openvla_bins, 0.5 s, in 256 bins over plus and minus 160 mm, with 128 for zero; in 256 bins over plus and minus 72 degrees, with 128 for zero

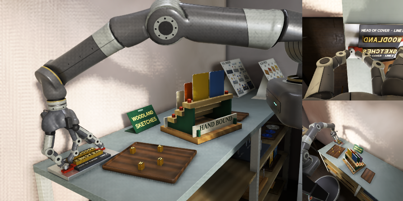R -289 194 863, 6 97 23, 65 -21 73, 13, tips 0 -19 176, 30 125 157, 0 17 178, -30 124 157. Base. Camera 1297, -5 -98 -21

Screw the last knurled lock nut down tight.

125 128 129 123 26 106 22 128 128 128 128 128 128 128 128 128 128 128 128 128 128 128
